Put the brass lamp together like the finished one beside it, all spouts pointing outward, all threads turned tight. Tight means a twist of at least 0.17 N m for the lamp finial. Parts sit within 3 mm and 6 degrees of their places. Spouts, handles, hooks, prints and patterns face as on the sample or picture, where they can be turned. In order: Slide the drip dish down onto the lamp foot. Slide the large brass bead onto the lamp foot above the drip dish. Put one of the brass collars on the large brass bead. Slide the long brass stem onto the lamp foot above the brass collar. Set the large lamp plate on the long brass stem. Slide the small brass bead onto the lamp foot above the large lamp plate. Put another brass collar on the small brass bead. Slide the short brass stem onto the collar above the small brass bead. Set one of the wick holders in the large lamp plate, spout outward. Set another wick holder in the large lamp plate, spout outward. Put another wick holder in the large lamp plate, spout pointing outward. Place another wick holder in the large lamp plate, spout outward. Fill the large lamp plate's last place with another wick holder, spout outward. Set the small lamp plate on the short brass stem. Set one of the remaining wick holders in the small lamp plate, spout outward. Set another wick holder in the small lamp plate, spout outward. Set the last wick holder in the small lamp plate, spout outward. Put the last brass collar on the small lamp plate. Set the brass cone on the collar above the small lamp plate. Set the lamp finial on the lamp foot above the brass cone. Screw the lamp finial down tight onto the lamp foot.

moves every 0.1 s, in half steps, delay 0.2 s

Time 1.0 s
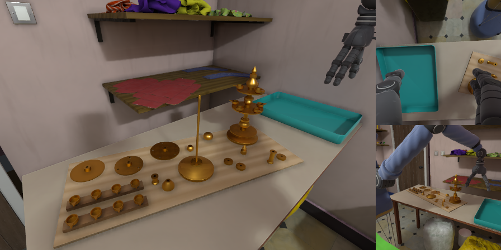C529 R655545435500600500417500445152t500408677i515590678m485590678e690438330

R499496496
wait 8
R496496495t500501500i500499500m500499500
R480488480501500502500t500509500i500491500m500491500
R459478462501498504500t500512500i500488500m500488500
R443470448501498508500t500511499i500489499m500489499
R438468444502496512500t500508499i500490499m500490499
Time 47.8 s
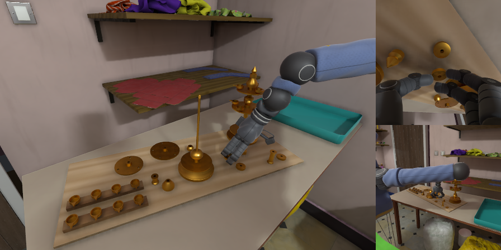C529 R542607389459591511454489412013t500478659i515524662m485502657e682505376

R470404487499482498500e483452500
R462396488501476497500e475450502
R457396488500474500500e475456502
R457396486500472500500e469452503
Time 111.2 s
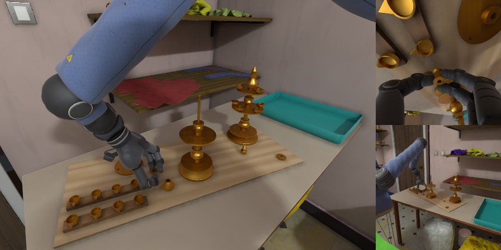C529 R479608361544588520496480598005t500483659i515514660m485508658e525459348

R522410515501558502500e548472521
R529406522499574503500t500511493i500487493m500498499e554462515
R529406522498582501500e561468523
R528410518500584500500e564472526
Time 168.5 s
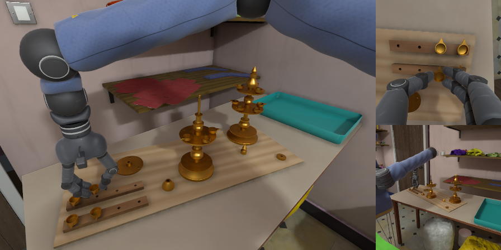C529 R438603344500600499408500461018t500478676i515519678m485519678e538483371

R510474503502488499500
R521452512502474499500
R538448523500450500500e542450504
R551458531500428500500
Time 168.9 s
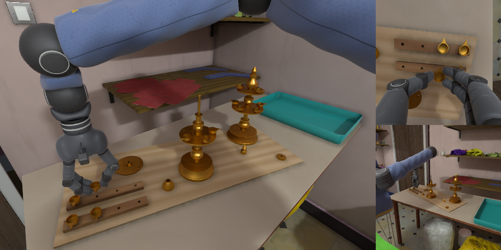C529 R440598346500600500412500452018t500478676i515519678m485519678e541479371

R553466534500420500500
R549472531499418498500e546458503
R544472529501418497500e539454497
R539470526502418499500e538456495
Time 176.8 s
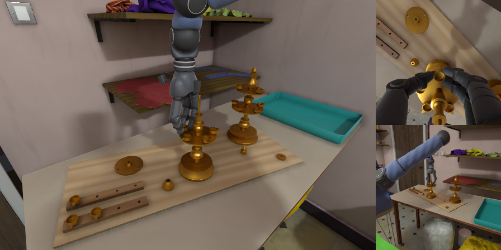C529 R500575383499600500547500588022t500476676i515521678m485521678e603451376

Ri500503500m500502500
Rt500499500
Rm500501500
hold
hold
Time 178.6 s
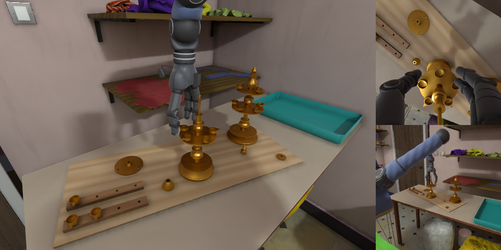C529 R500570383499600500547500588120t500427682i515569684m485569683e604448375

Ri500508497
Ri500503499
Rt500504500i500497500m500496500
R499492498t500512500i500488500m500488500
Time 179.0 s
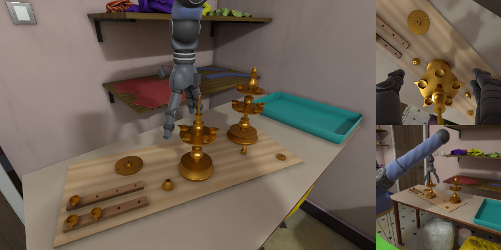C529 R500570383499600500547500588152t500408677i515590678m485591678e604448375

R497486499t500512500
R491484499499502498500t500510499i500490499m500490499
R485488499499504498500t500507499i500490499m500490499
R478498499501506497500t500506500i500489500m500489500
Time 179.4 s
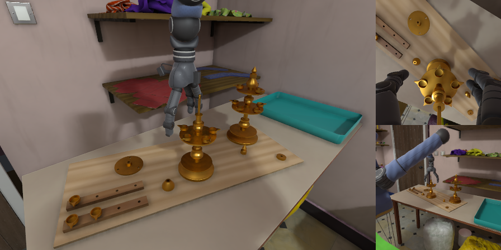C529 R499567384500600499547500588132t500422677i515576678m485576678e603448374

R475506502501508496500t500506500i500488500m500488500
R472512504500512494500t500507500i500488500m500488500
R472516504500514494500t500507500i500488500m500488500
R471518502500514494500t500508500i500488500m500488500
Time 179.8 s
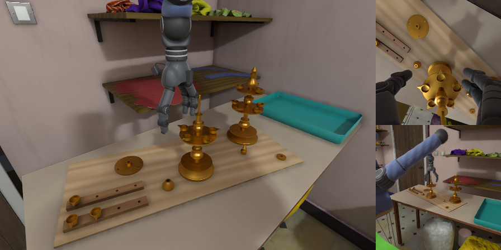C529 R493570385504600499554499584109t500430677i515561678m485562678e595448374

R471520502498516494500t500508500i500488500m500488500e449516499
R471520502498516494500t500509500i500488497m500488497e447518500
R473518501499516492500t500509500i500488491m500488492
R472520499497518492500t500509500i500487485m500487486
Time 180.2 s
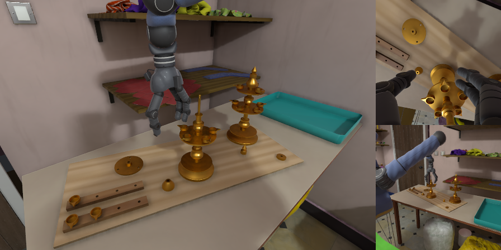C529 R488574386508600497562498578088t500439677i515549677m485549677e584451374

R470522500497520492500t500509500i500488485m500488485
R470520500497520492500t500511496i500489491m500489490
R470518498497520492500t500512490i500490496m500490495
R469516496497520492500t500512486i500494499m500492499
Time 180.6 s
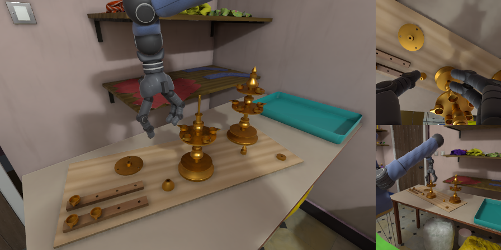C529 R482579387513599493573495568060t500450676i515532661m485533661e573456374

R470518494497520492500t500512486i500495500
R468516494495520493500t500510491i500497500
R468516494495520491500t500508496
R469516492495520491500t500506499e443520484
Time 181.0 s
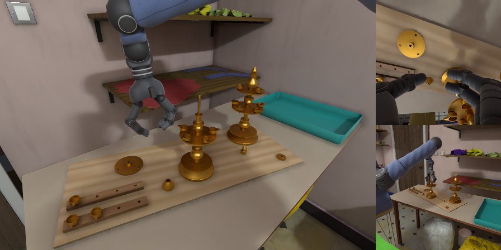C529 R475583386517598487582493556036t500466660i515525660m485525660e562462373

R471518489495520493500t500505500e446510479
R471516491495520493500e452520485
R473518490494520494500e456534495
R473522490494520494500
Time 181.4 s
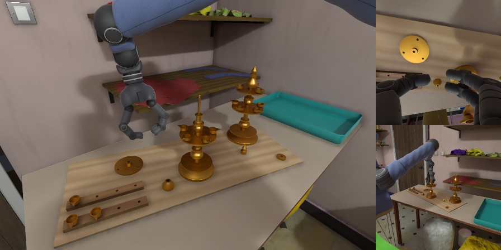C529 R468588384521595479590490542029t500473659i515525660m485525660e551465370

R473522490494518496500
R473522489494518496500
R474520488494518496500e463530492
R474518488494518496500e461520486
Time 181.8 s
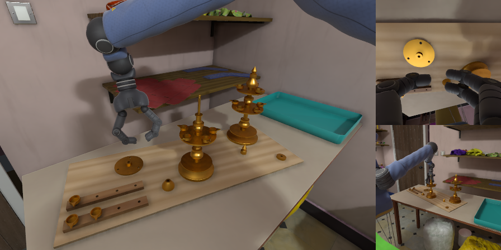C529 R462592383521594472595488530029t500474659i515525660m485525660e544473370

R473514489494516496500e461524486
R473514489495514498500
R473516490495512498500
R478516491496512499500
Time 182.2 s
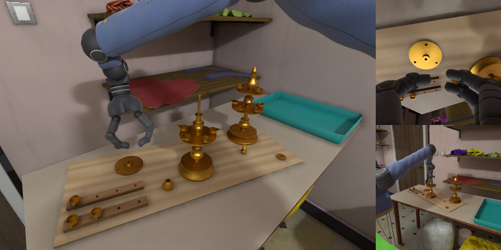C529 R456597381520591465597486519029t500474659i515525660m485525660e537477368

R480516490497510499500
R487518492497506499500
R487518492499504498500
R491518493500502500500
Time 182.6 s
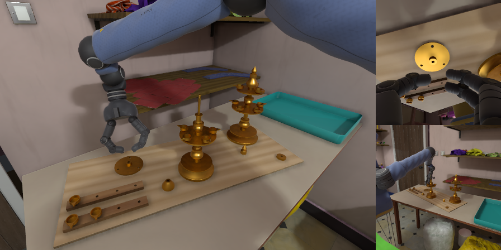C529 R452601379519590461598485513029t500474659i515525660m485525660e533483367

R494516494
R499514496
R499512496
hold
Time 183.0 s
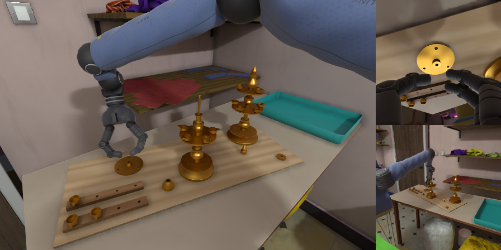C529 R450605379519590460598485512029t500474659i515525660m485525660e531486368

hold
R501498497
hold
hold
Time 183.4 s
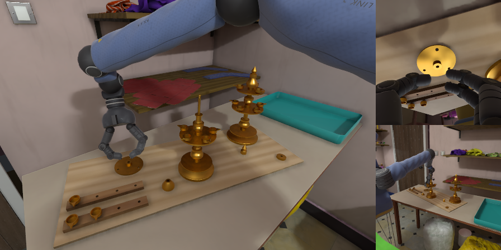C529 R450606379518590460598485512029t500474659i515525660m485525660e532487368

hold
R499518496
R499536496
R499538498
R499526498
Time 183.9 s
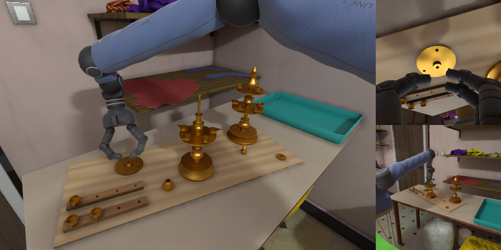C529 R450609379518590460598485512029t500474659i515525660m485525660e531490368

hold
R501500496
R501498497
hold
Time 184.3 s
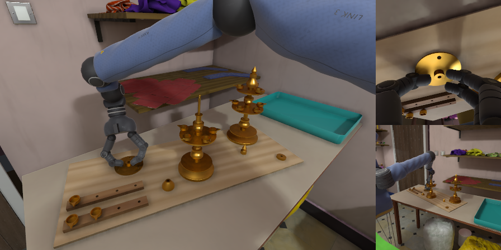C529 R450614379518590460598485512028t500474659i515525660m485525660e531492369

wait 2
Rt500504500i500495500m500495500
hold
Ri500495500m500495500
Rt500503500i500495500m500495500
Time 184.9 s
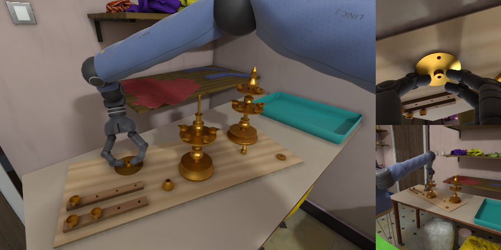C529 R450614379518590460598485512025t500475659i515522660m485523660e531492369

Rt500503500i500495500m500495500
Rt500504500i500495500m500495500
Rt500504500i500501500m500495500
Rt500499500m500495500
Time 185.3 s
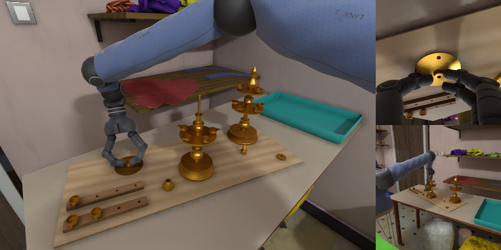C529 R450614379518590460598485512016t500479659i515517660m485517660e531492369

Rm500495500
Rt500498499m500495500
Rt500501499m500498500
Rt500509496i500494498m500496497
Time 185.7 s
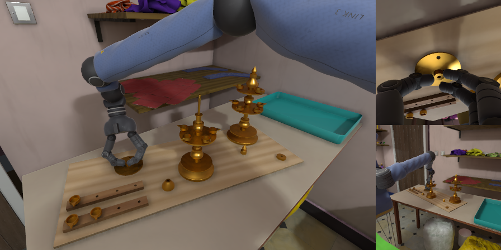C529 R450614379518590460598485512013t500479659i515519660m485511660e531492369

Rt500515492i500489495m500491494
Rt500515492i500488494m500490493
R501492497t500512494i500488495m500495497
R501482497m500499500
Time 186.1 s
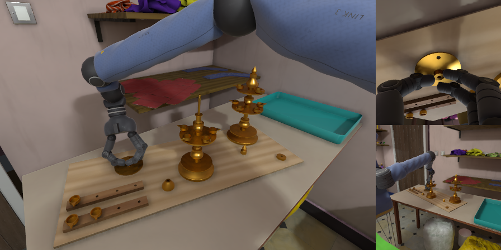C529 R450614379519590460598485512007t500482658i515519660m485504657e531492369

R501472496t500511494i500485493m500499501
R499466496t500512493i500483492m500498500
R499470498t500514491i500481490m500496498
Rt500516489i500480489m500495497
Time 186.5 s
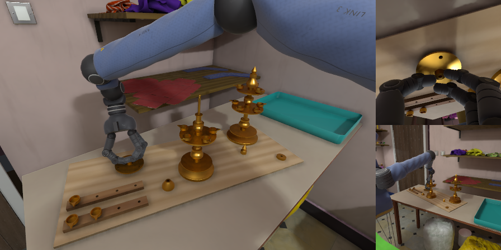C529 R450610379518590460598485512003t500484659i515520661m485500655e531489369

Rt500517488i500478488m500495497
Rt500518488i500476487m500494497
hold
R503482497t500518488m500494497
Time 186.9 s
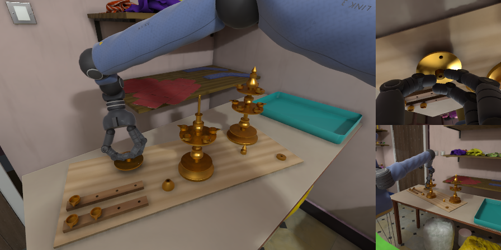C529 R450608379518590460598485512002t500485659i515521662m485498654e531488368

R507460495500502500500
R521436495500508500500
R543422495500514500500t500519487i500475486
R561416498500518500500e584440527
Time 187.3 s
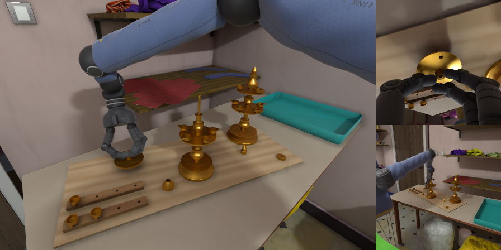C529 R451603379518590460598485511001t500485659i515520662m485497655e536483370

R565416498500520500500e590442525
R563412497500522500500e594454526
R559412500499526498500e593464524
R556410501499526498500e589456513
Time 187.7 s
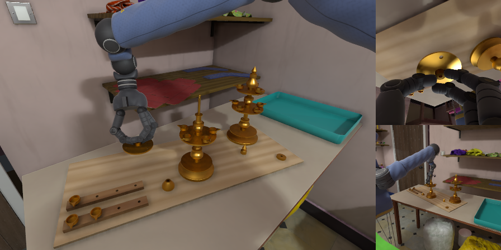C529 R464586378512590459599486497001t500485659i515521662m485497655e558471376

R554408502497526499500e586448503
R551406501497528499500e586456503
R551406499499528498500e586468503
R550408497500526500500t500519488i500474485m500494496e585470500
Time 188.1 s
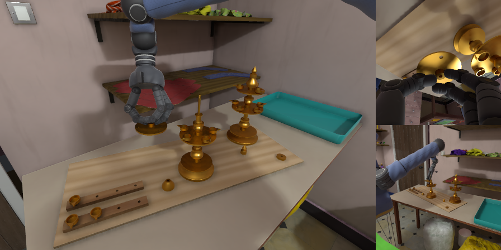C529 R476567379503590457596485477001t500485659i515521662m485497655e580460378

R554410498500524500500e583454488
R560414496497522499500e586456484
R570424494497522499500e592472491
R577442496499518498500
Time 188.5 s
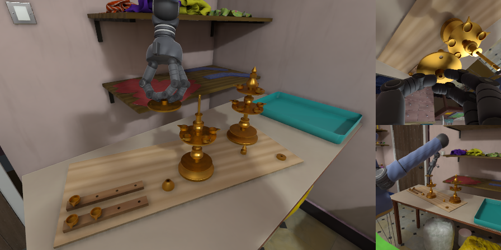C529 R488547379495590457590486459001t500486660i515521662m485497655e601452376

R582456496500514500500
R571482496499508498500
R552510496499504498500
R527520497
